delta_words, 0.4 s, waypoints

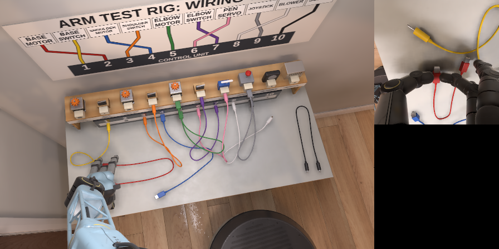R -275 1137 120, 2 98 20, -16 -20 97, 11, tips 0 -18 157, 30 95 176, 0 16 161, -30 95 176. Base. Camera 1157, 0 96 30, 100 0 0

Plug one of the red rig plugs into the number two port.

R left 4 down 7 away 2 cw 1 open 1t500499500i500501500m500500499 B500500500
